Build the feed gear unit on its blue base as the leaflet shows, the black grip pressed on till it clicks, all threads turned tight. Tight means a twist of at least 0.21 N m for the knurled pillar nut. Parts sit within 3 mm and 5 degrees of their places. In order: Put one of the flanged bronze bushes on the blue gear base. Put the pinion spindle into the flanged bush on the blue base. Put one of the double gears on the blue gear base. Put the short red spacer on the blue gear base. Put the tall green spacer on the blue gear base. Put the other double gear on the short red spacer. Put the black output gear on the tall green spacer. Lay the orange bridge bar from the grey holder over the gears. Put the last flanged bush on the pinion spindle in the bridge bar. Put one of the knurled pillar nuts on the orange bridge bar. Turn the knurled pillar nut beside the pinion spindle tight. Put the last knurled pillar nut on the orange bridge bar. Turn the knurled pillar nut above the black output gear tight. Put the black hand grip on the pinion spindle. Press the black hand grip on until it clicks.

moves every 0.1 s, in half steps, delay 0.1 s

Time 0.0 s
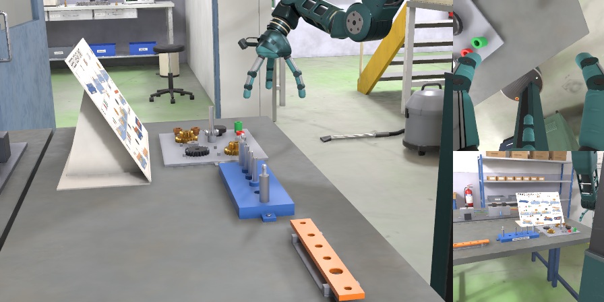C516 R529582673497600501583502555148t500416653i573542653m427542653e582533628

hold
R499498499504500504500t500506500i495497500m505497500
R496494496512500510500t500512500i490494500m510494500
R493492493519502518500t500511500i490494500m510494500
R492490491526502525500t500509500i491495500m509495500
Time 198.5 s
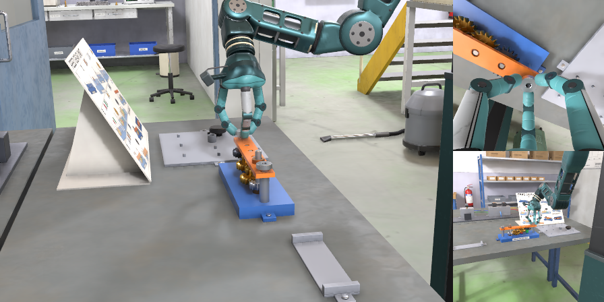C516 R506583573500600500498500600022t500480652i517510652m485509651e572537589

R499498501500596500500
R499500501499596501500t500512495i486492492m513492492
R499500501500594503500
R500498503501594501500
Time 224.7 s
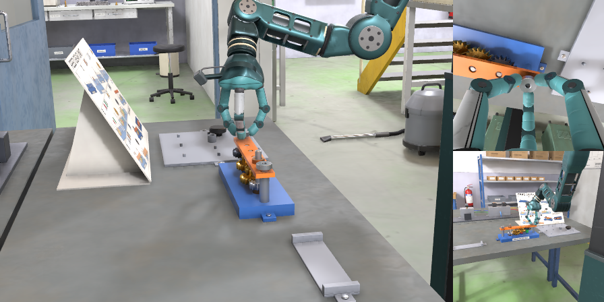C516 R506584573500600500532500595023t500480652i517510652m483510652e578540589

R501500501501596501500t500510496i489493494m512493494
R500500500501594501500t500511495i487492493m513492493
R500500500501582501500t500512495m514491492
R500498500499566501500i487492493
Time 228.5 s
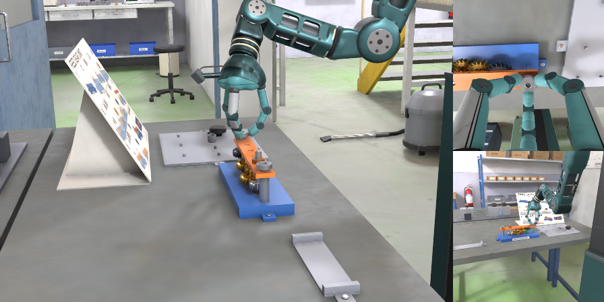C516 R506584572501600500563499577022t500480652i517510651m484509651e580541588

R500498503500594503500
R500500503501584501500
R500500503501568501500
R500498503501538501500
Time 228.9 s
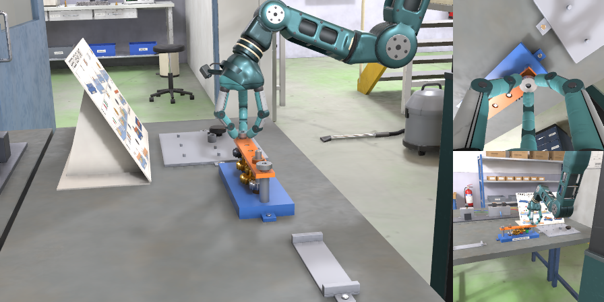C516 R506584572500600500594500535022t500480652i517510651m484509651e586543586

hold
R500498503500502500500
hold
hold
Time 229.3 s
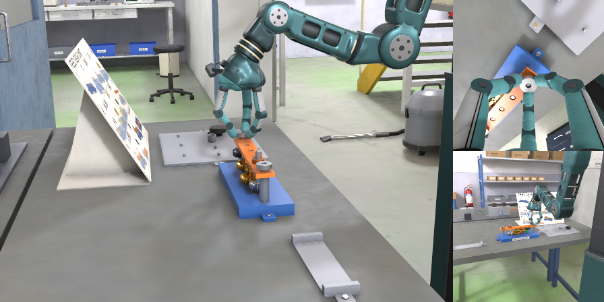C516 R506584572499600499596501529022t500480652i517510651m484509651e587543586

R500498503501496499500t500509496i490494495m509494495
R500498503501492499500t500503499i497498499m503498499
R500498503500476500500t500499500i501500500m499500500
R500500503500456500500t500499500i501501500
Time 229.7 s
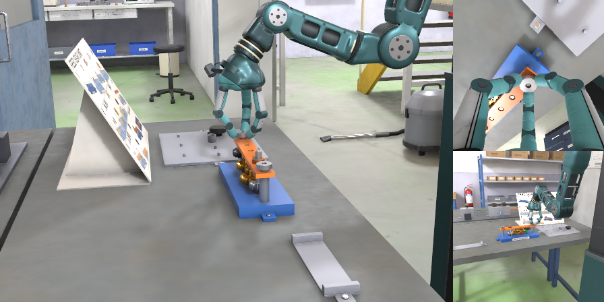C516 R506584572500600500593500536024t500479652i518510652m483510652e586543586

R500500503501430499500t500498500i501501500m499501500
R500500503501410499500t500498500i502501500m498501500
R500500500500400500500
R499500499499398499500t500499499
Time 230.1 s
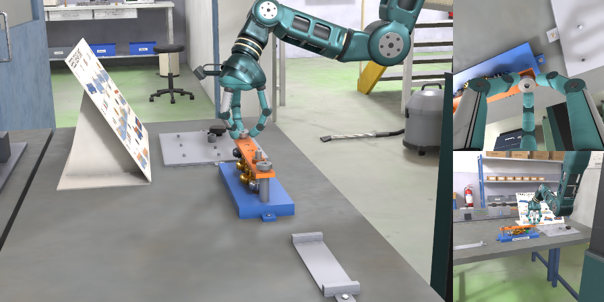C516 R506584573500600501555499584029t500476652i520511652m481511652e581541588

R500500500499398499500t500500499
R500500500500400500500i501501500m499501500
R499500499500412500500t500499500m498501500
R499498499499430499500t500499501
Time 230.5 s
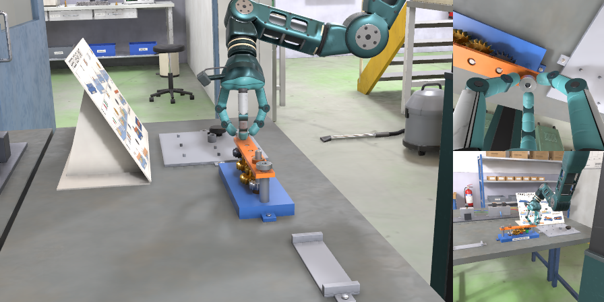C516 R506584573499600501485499599031t500476652i521512652m480512652e569536589

R500498500499460499500i501501501
Rm499501501
hold
hold
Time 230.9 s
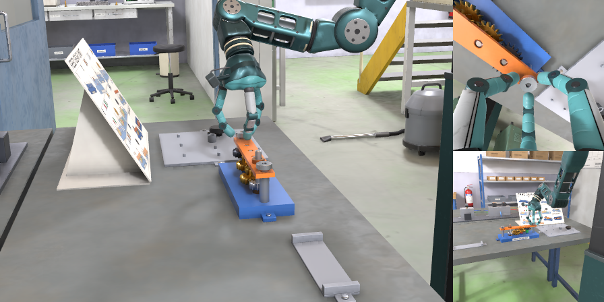C516 R506584573500600500468500595034t500475653i522513653m478513652e566534589

Rt500503500i497498500m502499500
R499500499500504500500t500505500i495497500m505497500
R499500499500506500500t500505500
R500500500500510500500t500502499i497498499m503498499
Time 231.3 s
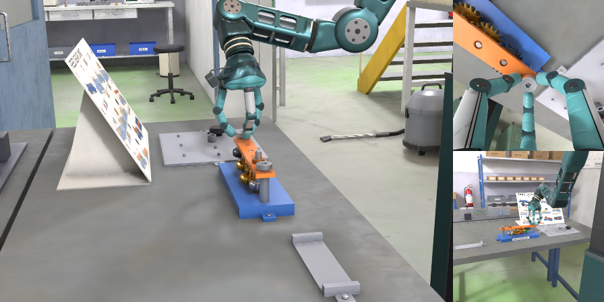C516 R506584572500600500470500595026t500479653i518511653m482511653e566534589

R501500501500528500500t500506497i491495496m508496496
R501500501500550500500t500509496i488493493m511494494
R501500501500574500500
R501500501501590501500t500509496i488493494m510494495
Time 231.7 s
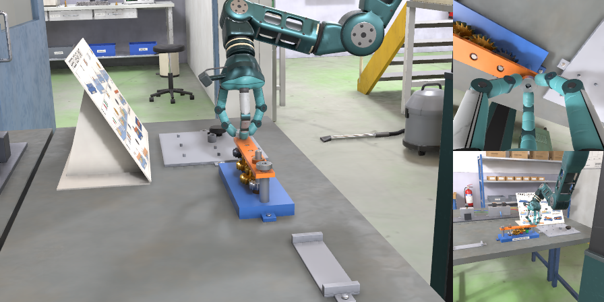C516 R506584572500600500506500600023t500480652i517510652m483510651e572537589

R501500501501594501500t500510495i487492493m512493494
R501500501500594500500t500512495i486491492m513492493
R501500501500596500500i485491492m514492493
R501500501501594501500
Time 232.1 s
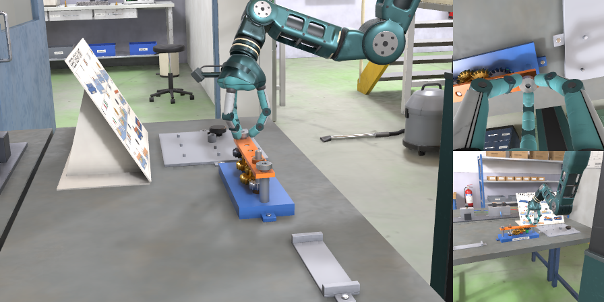C516 R506584572501600500570500571022t500480652i517510652m484509651e582541588

R501498501501582501500
R501498501501566501500
R499498501500540500500
R499498501500514500500
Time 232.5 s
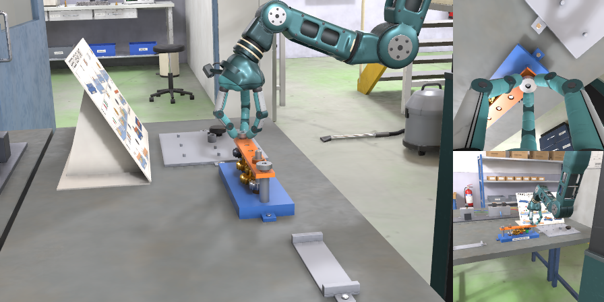C516 R506584572500600500595500530022t500481652i517510652m483510652e586543586

Rt500510496i488492494m511493494
Rt500511495i486491493m513492493
Rt500509496i489493494m511493494
R501500501500498500500t500503499i496498498m504498498
R501500501500494500500t500499500i501500500m499500500
